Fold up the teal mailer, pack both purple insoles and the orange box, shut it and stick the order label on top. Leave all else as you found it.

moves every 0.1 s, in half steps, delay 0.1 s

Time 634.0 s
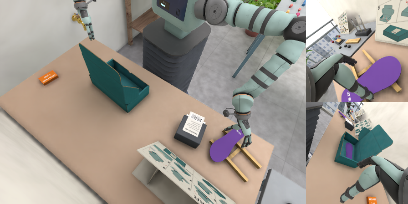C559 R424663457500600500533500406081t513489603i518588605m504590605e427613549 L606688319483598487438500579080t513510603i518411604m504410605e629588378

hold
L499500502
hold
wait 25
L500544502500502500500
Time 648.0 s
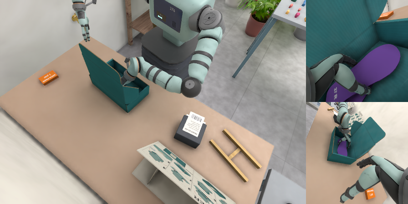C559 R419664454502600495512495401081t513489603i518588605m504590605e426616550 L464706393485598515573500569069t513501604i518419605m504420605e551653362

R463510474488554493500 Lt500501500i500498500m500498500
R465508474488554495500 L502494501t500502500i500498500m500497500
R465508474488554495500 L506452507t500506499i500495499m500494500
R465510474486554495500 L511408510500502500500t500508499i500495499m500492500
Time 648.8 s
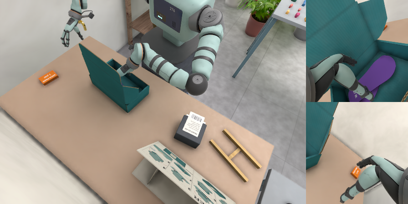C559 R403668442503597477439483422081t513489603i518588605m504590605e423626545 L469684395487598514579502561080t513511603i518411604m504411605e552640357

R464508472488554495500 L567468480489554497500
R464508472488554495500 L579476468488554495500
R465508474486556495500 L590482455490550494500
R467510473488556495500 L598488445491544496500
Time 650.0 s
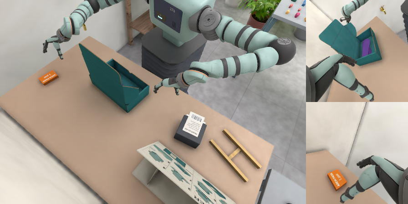C559 R377675423476589462409492540081t513489603i518588605m504590605e420652505 L528666363499600500599501484080t513511603i518411604m504410605e618603368

R452540462490548494500 L549484474
R446556457491542496500
R449566461493526498500 L504500499
R458564469498510500500 L500500500
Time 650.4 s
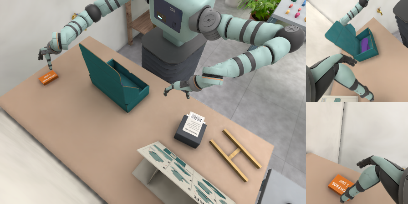C559 R365685414468588466427500568081t513489603i518588605m504590605e425653484 L537663358500600500598500481080t513511603i518411604m504410605e624596376

R476538485
R493512498
hold
hold
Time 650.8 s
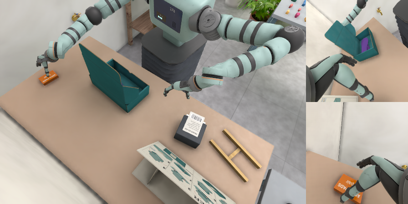C559 R361692411467588467428500570081t513489603i518588605m504590605e428650475 L537663358500600500598500481080t513511603i518411604m504410605e624596376

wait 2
R500498502
L501502504
hold
R500500500
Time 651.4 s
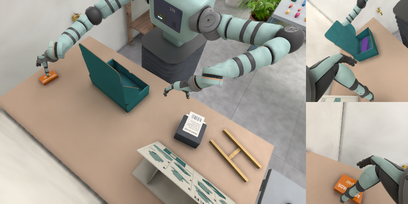C559 R361692411467588467428500570081t513489603i518588605m504590605e428650475 L537663358500600500598500481080t513511603i518411604m504410605e624596376

hold
hold
R503544503t500505501i500496500m500495500e507506494 L502500501
R503586505e519514483
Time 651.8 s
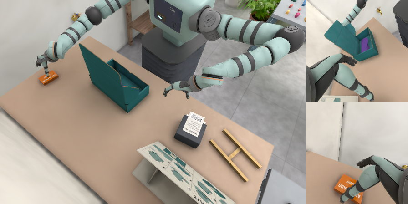C559 R361692411467588466428500570081t513489603i518588605m504590605e428650474 L537664358500600500598500481080t513511603i518411604m504410605e624596376

R503578503i500497500m500495500
R503550503t500506501m500499500
R501524504t500512502i500498501m500497501
Rt500501500i500504499m500499500
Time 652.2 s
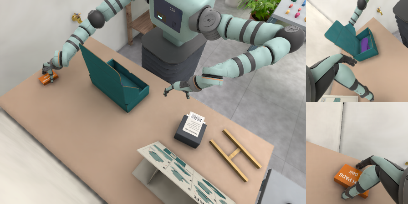C559 R361707411467588467428500570075t513495604i517581607m504585605e432653471 L537664358500600500598500481080t513511603i518411604m504410605e624596376

Rt500497499i500504498
Rm499499500
Rt500500499i500502499m499497500
Rt500505500i500496500m499494501
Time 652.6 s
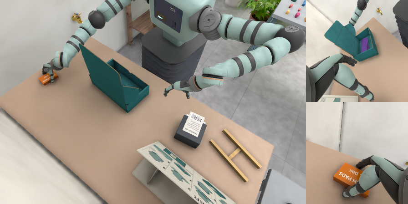C559 R361708411467588467428499570075t513497604i517583606m504584605e432653470 L537664358500600500598500481080t513511603i518411604m504410605e624596376

Rt500506500i500495500
Rt500506500i500495500
Rt500506500i500496500m499495500
Rt499506500i500495500m499495500
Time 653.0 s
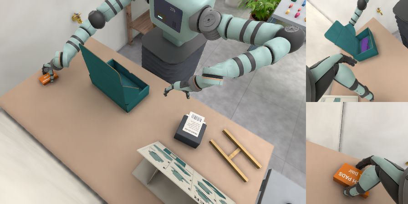C559 R361708412466588467428499570066t513502604i517579605m504582605e432653470 L537664358500600500598500481080t513511603i518411604m504410605e624596376

Rt499506500i500495500m499495500
Rt500505500i500495500m499494500
Rt500505500i500495500
Rt500499500i501500500m499494500
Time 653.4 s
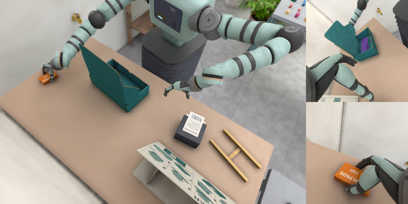C559 R361708411467588467428499570056t513508604i517574605m504579605e432653470 L537664358500600500598500481080t513511603i518411604m504410605e624596376

Rt500499500i500501500m499494501
hold
Rm499495501
Rm499495500
hold
Rm499495500
hold
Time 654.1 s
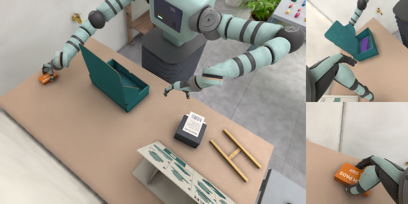C559 R361707412466588467428499570055t513507604i517574605m504574605e432653470 L537664358500600500598500481080t513511603i518411604m504410605e624596376

Rm500495500
hold
Rt500502500i500499500m500499500
Rt500507500i500496500m499499500
Rt501511499i500493500m499497500
Rt501511499i500493500m499496500
Rt501511499i500492500m499494500
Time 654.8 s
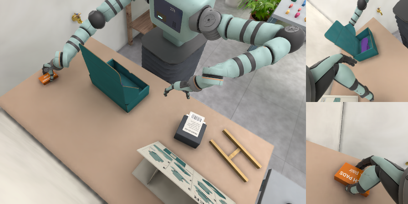C559 R361708411467588467428499570052t513509604i517573605m504573605e432653470 L537664358500600500598500481080t513511603i518411604m504410605e624596376

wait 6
R502500501
R502488500
R502468500
R500434502500494498500 L500500502
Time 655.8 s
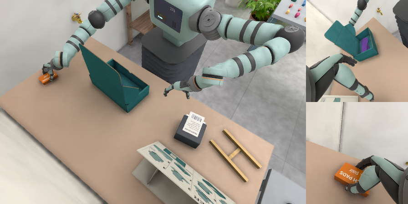C559 R361707411467588467428499570050t513510604i518572605m504573605e432653471 L537664358500600500598500481080t513511603i518411604m504410605e624596376

R501408506500486498500
R514400517498474500500
R532408531498464500500e457494601
R553432549500454500500t499511499
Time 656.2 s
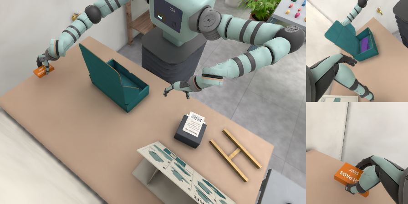C559 R362689412471588463421500562050t513510604i518572605m503572605e425651482 L537664358500600500598500481080t513511603i518411604m504410605e624596376

R568462562500448500500
R576482568500446498500
R581492571501446498500
R583496570502446500500e502470627
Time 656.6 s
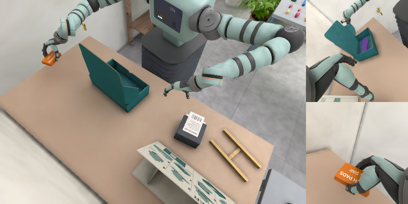C559 R377679424486588454404500529050t512510604i518572605m503572605e420651510 L537664358500600500598500481080t513511603i518411604m504410605e624596376

R585498570500444498500
R584498568500444498500
R586498566501446498500
R592498556501446498500
